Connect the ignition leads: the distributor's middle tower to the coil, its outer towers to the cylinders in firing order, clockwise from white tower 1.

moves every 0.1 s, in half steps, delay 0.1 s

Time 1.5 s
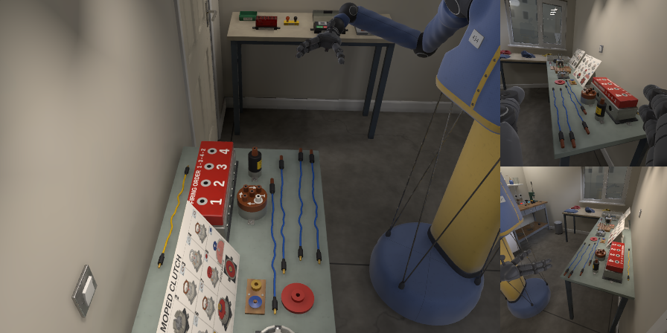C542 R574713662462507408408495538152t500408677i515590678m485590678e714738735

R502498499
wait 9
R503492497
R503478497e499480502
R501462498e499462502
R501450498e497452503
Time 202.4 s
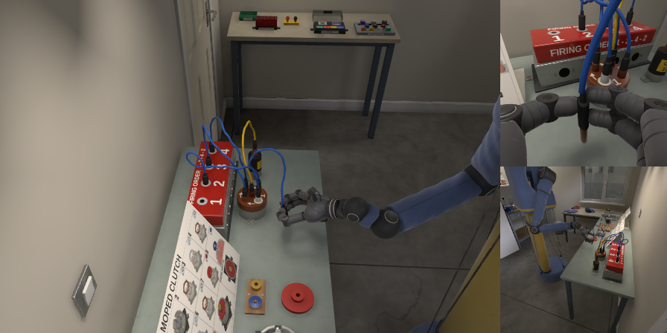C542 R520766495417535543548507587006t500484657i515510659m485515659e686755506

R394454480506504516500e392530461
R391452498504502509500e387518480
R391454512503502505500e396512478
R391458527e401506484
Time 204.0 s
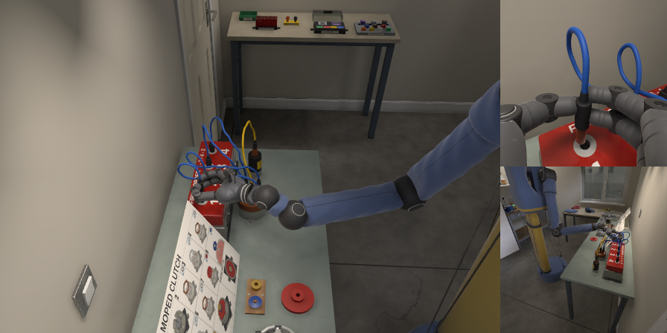C542 R456748508415523548551509585007t500484657i515511660m485516659e632756502

R500508500515498490500
R502506501510500494500
R502502499t500522485i500479487m500481489
hold
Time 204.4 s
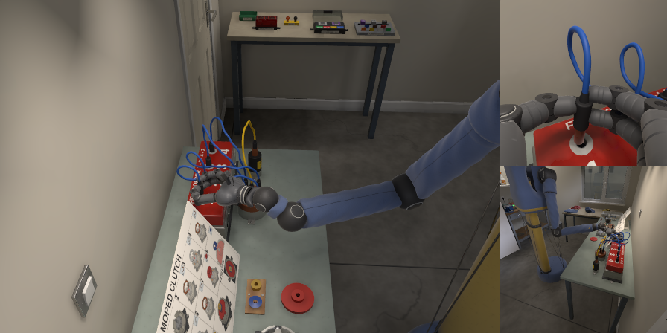C542 R456750508416523549551501586008t500483658i515512661m485516659e631755503

hold
hold
R504498501508500500500
R506498502516500502500
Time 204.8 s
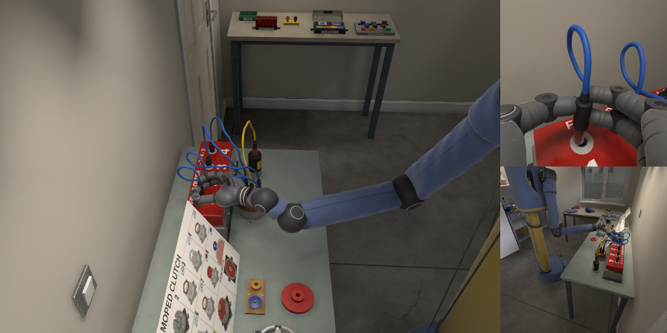C542 R456750508416522550551499586009t500483658i515512661m485516660e631755503

hold
hold
R502500501
R502504499
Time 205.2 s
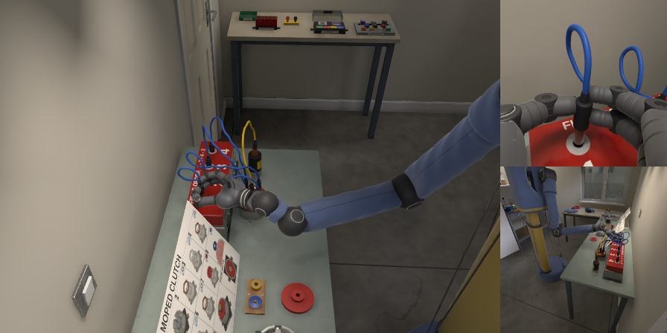C542 R456751508416519551551495586009t500483658i515512661m485517660e631755503

R504506499
R504508501e498496508
R502508501
R502508501
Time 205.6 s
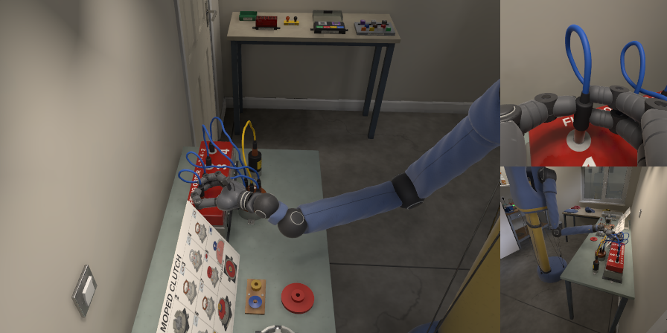C542 R456753508416519551551495586009t500482658i515512661m485517660e631755504

R504504501
hold
hold
hold
hold
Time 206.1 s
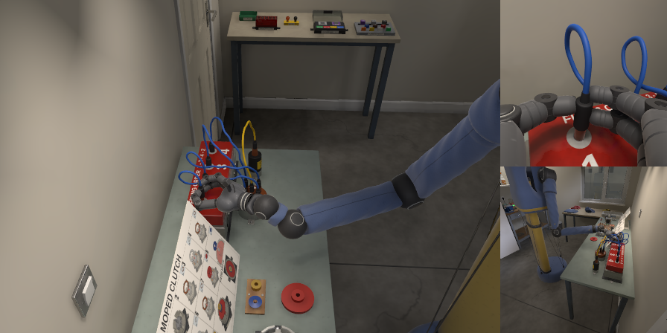C542 R456754508416519551551495586010t500482658i515512661m485517660e632755504

hold
R504494501
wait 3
R504506501
R504516501
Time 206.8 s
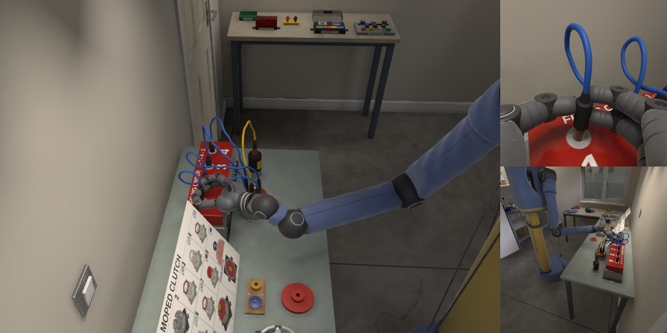C542 R456754508416519551551495586010t500482658i515512661m485517660e632755504

R504520499
R502524501
R502526501
R504532501
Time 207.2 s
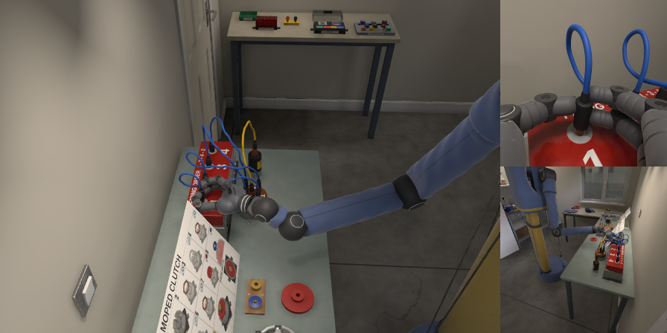C542 R456757508416519551551495586010t500482658i515512661m485517660e632756502

R504532501
R504530499e503500505
Re500498506
R506524502
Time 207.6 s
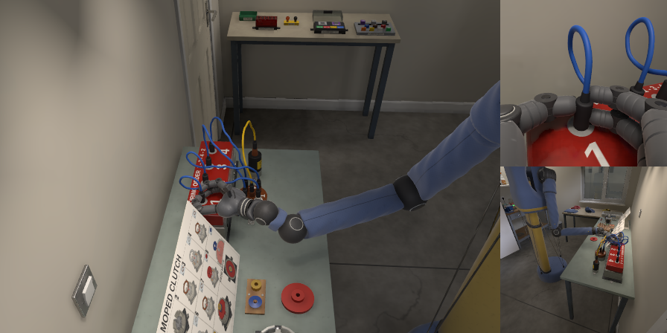C542 R456760508416519551551495586010t500482658i515512661m485517660e632755503

hold
hold
R504516499
R504506499
R506496500502500501500
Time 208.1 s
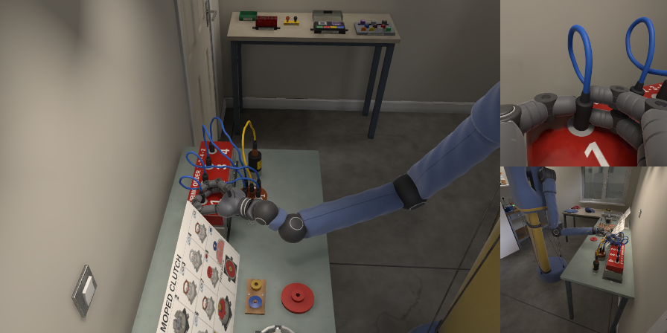C542 R456760508416520551551495586010t500482658i515512661m485517660e632756503

R506488500
R504486499
hold
hold
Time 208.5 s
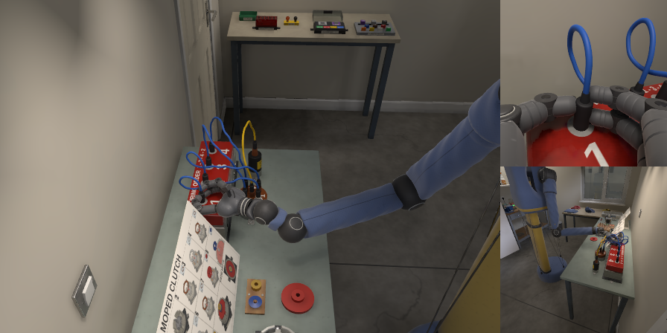C542 R456760508416520551551494586010t500482658i515512661m485517660e633756503

hold
R504488501
R504492501
R504498501
R504504501
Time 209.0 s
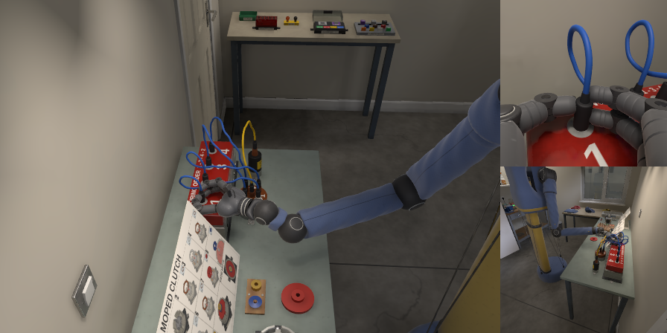C542 R456760508416519551551495586010t500482658i515512661m485517660e633756503

R504508501
R504510501
hold
R504508501
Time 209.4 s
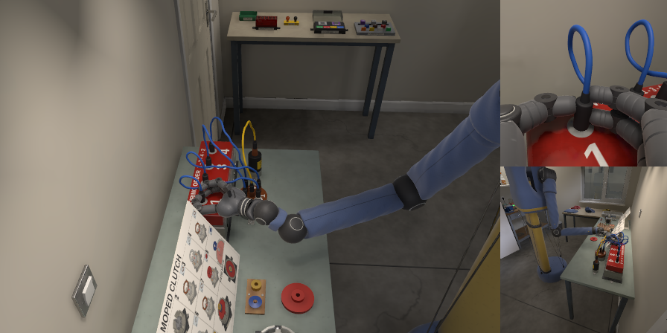C542 R456760508416519551551495586010t500482658i515512661m485517660e632756502

R504504501
R504502501
hold
hold
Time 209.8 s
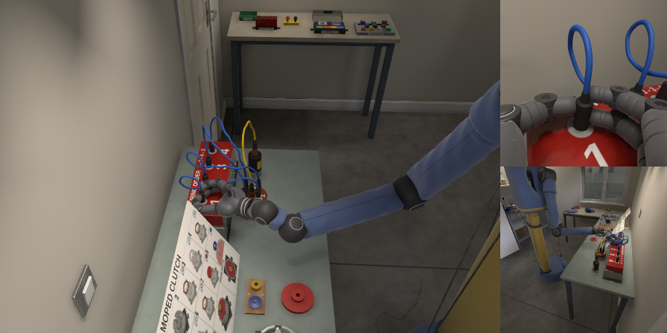C542 R456760508416519551551495586010t500482658i515512661m485517660e632756502

R504496501
hold
hold
hold
Rt500522486i500480487m500481490
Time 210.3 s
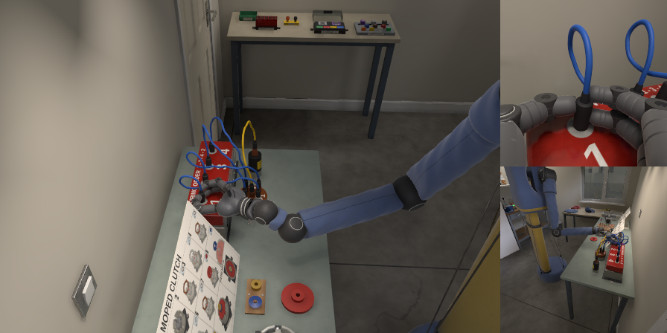C542 R456760508416519551551495586010t500482658i515512661m485517660e633756502

Rt500513492i500490492m500490494
Rt500499499i500505498m500502499
Rt500492501i500512499m500508500
Rt500491502i500513500m500508501
Rt500491502i500512500m500508501
Rt500497500i500509500m500503500
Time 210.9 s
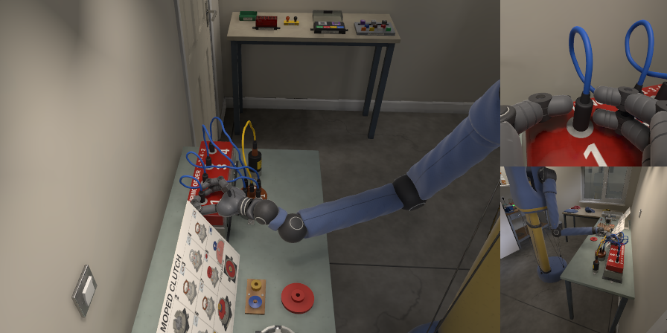C542 R456760508416519551551494586029t500473659i515524660m485525660e633756502

hold
R502496499m500499500e499504489
Rt500501500i500501500e507514465
Ri500499500e514520442
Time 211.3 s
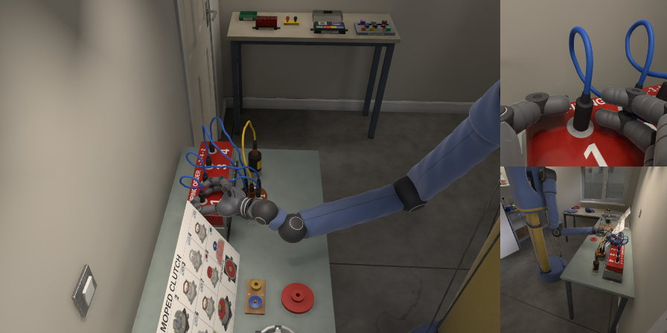C542 R456760508416519551551494586032t500473658i515529660m485525660e634757499

Re514522431
Ri500498500e510520430
Ri500498500e508518430
R502496501i500497500e507514427
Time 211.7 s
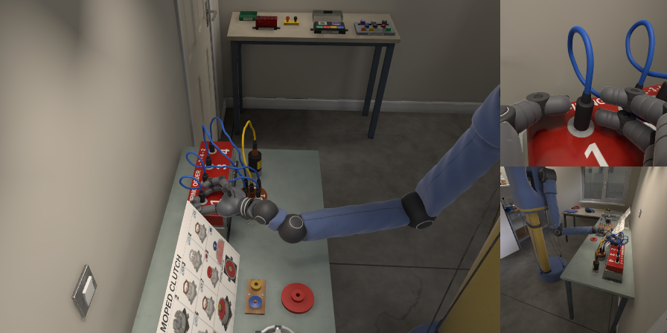C542 R456760508416519551551494586030t500473659i515528660m485525660e637762483

Re503512426
Ri500498501e501510428
Ri500498501e498508429
Re496504429
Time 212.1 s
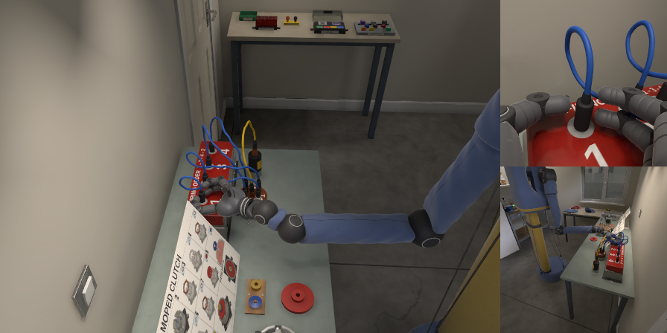C542 R456760508416519551551494586029t500474659i515526660m485525660e638764467

Re494502428
Re492500430
Ri500499499e490498431
Re488494430
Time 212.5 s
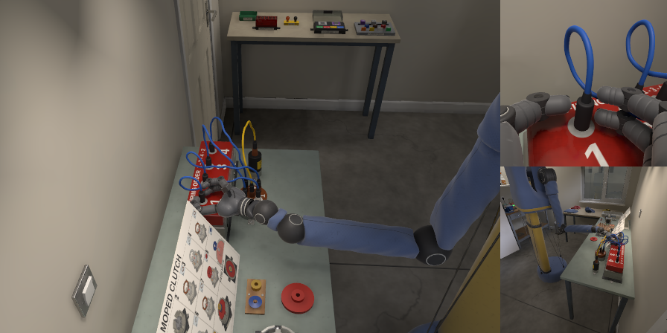C542 R456760508416519551551494586029t500474659i515525661m485525660e637764451

Re485492432
R502494501e481490431
Rm500501500e481488433
Re478484434
